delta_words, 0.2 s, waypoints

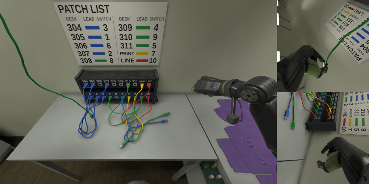R 309 343 388, 33 71 63, -89 0 46, 15, tips 15 26 124, 15 68 125, 6 43 75, -10 40 66, -21 39 60. L -311 -82 317, -22 -9 97, -97 -3 -22, 2, tips 15 -34 124, 16 -57 126, 7 -45 63, -10 -43 56, -22 -42 51. Base. Head 0 42. Camera 1350, 0 66 75, 100 0 0

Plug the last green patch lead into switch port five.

R right 0 open 1t500500500i500499501m500500500r500500500l500500499 L right 0 tipnear 1 close 2t501482494i503519492m500500500r500500500l501501501 B500500500
